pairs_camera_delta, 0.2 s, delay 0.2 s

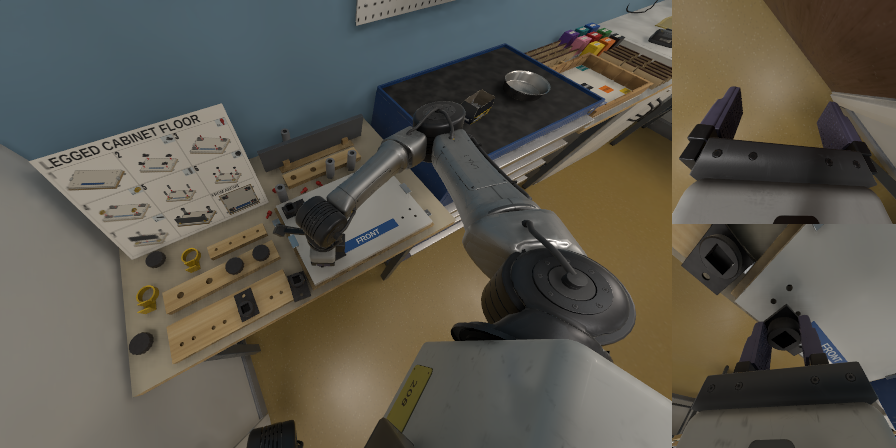R -28 77 572, -1 47 88, 3 -88 47, 36. L -163 857 762, -3 87 49, -92 -22 33, 94. Base. Head -51 62. Camera 1468, 0 -47 -88

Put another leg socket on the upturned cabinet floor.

R: position x=-12 y=+3 z=+6 rotation rx=+0.0 ry=+0.0 rz=-0.1 grip=-10 | L: position x=+0 y=+0 z=+0 | head pan=+0.1 tilt=+0.0
